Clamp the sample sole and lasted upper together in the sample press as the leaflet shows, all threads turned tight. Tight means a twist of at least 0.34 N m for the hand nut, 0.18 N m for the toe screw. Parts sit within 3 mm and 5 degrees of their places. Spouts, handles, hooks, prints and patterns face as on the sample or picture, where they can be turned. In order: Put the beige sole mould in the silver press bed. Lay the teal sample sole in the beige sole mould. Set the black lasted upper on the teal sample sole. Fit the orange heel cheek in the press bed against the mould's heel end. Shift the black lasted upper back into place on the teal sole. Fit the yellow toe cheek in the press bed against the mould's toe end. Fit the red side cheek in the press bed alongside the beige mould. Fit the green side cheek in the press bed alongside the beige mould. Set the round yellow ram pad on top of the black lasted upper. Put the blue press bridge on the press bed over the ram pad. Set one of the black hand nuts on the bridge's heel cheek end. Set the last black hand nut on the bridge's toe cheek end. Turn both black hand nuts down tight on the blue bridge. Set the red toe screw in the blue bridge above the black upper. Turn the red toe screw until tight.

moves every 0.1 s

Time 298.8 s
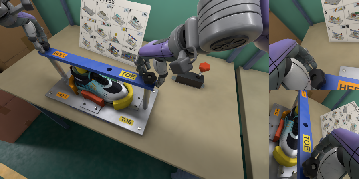C554 R507572313501600500429501570048t515515624i521578625m504578626r487579622e598512283 L411571353501600500540500408049t515485624i521422625m504421625r488421622e380520266 E500554

R500500500500469500500 L499500500500448501500
R501500500500472500500 L499500500500454501500
R500499500500478501500 L500500500499464500500e523492527
R499499500500486500500 L500501500499478500500
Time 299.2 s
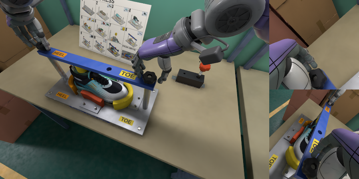C554 R507571313500600500408500538048t515515624i521578625m504578626r487579622e600514282 L411571353500600500587500450049t515485624i521422625m504421625r488421622e389516278 E500554

R500500500 L500500500
hold
L500500500500500500500
hold
hold
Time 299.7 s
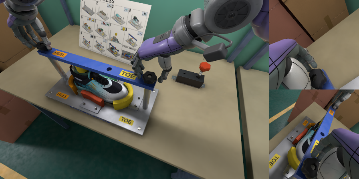C554 R507571313501600500406501534048t515515624i521578625m504578626r487579622e600515282 L411571353500600500590500457049t515485624i521422625m504421625r488421622e391515279 E500554

R500500500500500501500t500502500i500498500m500497500r500498500 L501500499499500500500t500498500i500502500m500503500r500502500
R500500500500501501500t500508500i500492500m500492500r500492500 L501500499499502500500t500492500i500508500m500508500r500508500
R500500500500507501500t500512500i500488500m500488500r500488500 L500500500500512500500t500488500i500512500m500512500r500512500
R500500500500515500500t500511500i500489500m500489500r500489500e500492498 L499500500500524500500t500489500i500511500m500511500r500511500
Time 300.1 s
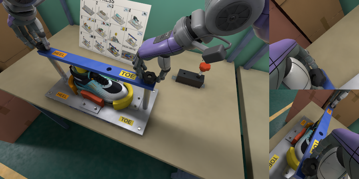C554 R507571313499600500408499540035t515521625i521572626m504571626r487569622e600515281 L411571352500600500585500448035t515479625i521428626m504429626r488431622e390516278 E500554

R500500499500524500500t500499500i500499500m500499500r500495500 L500500499500538499500t500500499i500501500m500500499r500505500
R501501499500529499500t503516496i499492497m500497497 L500500499500547499500t501484496i499508498m500503498
R501501500500531500500t505532489i499483494m500492495 L500501499500551500500t502468489i499518494m501508496
R500500500500532500500t507541483i499476492m500487495e488491509 L500500499500552500500t503459483i499525491m501512495
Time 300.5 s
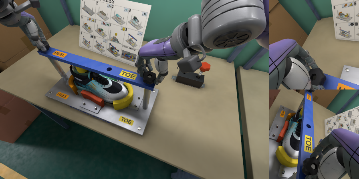C554 R507572313500600500431500572032t514524624i522571625m504571625r487566622e599512282 L411571352500600499536499407033t516477624i521428626m504429625r488434622e381519267 E500554

R500500501500532500500 L500500500500550499500m501512496
R500499501500531500500t507540483i498473491m500485495r500498500 L499499500500549499500t503460483i499527491m501515495r500502500e493506485
R500499501500530500500 L499499501501548499500
R500500501500530500500 L499499501501548499500
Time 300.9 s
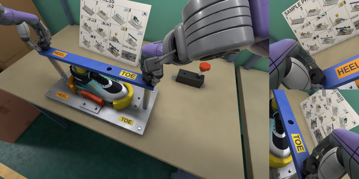C554 R507572313500600500467500595031t513524624i522571625m503570625r487564622e592509287 L411571352500600499468499405032t516476624i521429625m504429625r488435622e377522260 E500554

R500500501500530500500 L500499501500548499500
R500500501500530500500t508539484i498474492m501487496e470490516 L500499501500548500500e510502522
R500500501500528500500 L500499501500545499500
R500500501500524500500t508537484i499476492m501488496 L500499501500539499500
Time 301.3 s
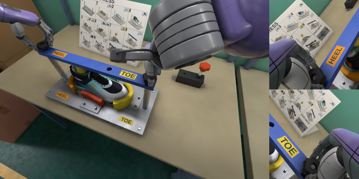C554 R507572313500600501507499600031t514524624i521571625m503569625r487564622e580505294 L411571352500600499418500443032t517476624i522429625m504429625r488436622e381524267 E500554

R500500501500516500500t507536485i499477492 L501499501500525499500
R500500501500508500500t506535487i499478493m501489496 L501499501500512500500
Rt506534487
Rm501490497 Lt501460483
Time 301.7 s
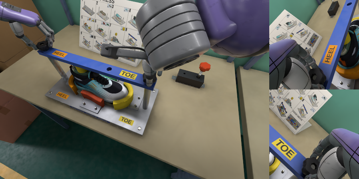C554 R507572313500600501517499599032t514523624i521571625m504569625r487564622e576505296 L411571352500600500410500457032t517476624i522429625m504430625r488436622e384525272 E500554

Rt505531489i499480494 Lt501462485i499525492m500514496
Rt502516496i500490498m500495499 Lt500481495i499512497m500507498
Rt499500500i500500501m499500500 Lt501500500i499500500m501500500
Rt500499500i500501500m500501500r500501500 Lt500501500i499499500m500499500r500499500
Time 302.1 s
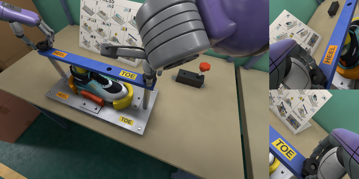C554 R507572313500600501517499599035t514521624i521572626m503570626r487564622e576505296 L411571352500600500410500457035t517479624i522428626m504429626r488436622e384525272 E500554

Rt500499500i500502500m500502500r500502500 Lt500501500i500498500m500498500r500498500
Rt501499499i500502499m501502499r500503500 Lt500500499i500498500m500498500r500497500
Rt501498500i500503500m500503500r500504500 Lt500502500i500497500m500497500r500496500
Rt501492500i500508500m500508500r500512500 Lt499507500i500493500m500493500r500488500
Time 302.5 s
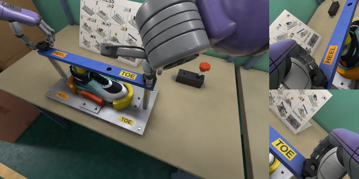C554 R507572314500600501517499599040t514519624i521575626m503573625r487568622e576505296 L411571352500600500410500457041t517481624i522424626m504426626r488431622e384525272 E500554

Rt501494500i500506500m500506500r500512500 Lt498507500i500495500m500495500r500489500
Rt500497500i500502500 Lt498504500i500498500r500492500
Lt499500500
R500500500500495500500t500501500 L500500500500493500500
